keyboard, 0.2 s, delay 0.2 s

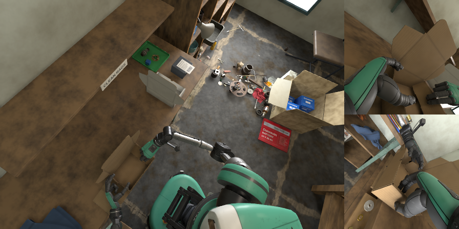R -13 1111 188, -33 94 7, -56 -13 -82, 29, tips 15 26 123, 24 71 124, 7 71 124, -10 41 63, -21 40 57. L -142 1089 37, 45 10 89, 88 8 -46, 78, tips 20 -2 125, 24 -94 125, 11 -96 125, -10 -41 64, -22 -39 58. Base. Camera 1965, 12 92 37, 99 -13 0

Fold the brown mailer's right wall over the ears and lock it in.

R> f2 i2 x5 thumb 1 1 0 index 0 -1 0 middle 0 -1 0 little 0 0 -1
